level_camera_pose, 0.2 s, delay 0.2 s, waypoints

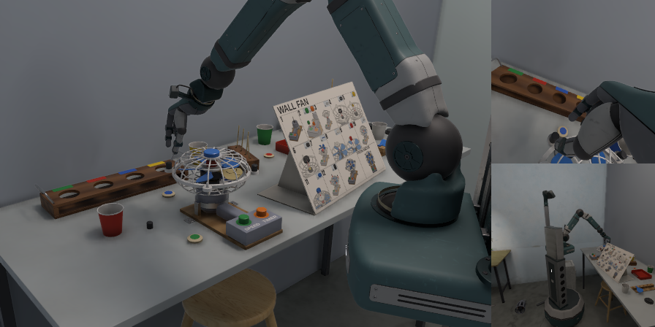R -171 401 1125, -24 96 -12, -45 0 89, 20, tips 15 22 125, 15 71 126, 6 43 74. Base. Camera 580, 1 37 93, 100 -2 0
R457600531476596488455500589020t500500500i500500500m500500500 B500500500

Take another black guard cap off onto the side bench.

R458605532475596488455500589021i500501500
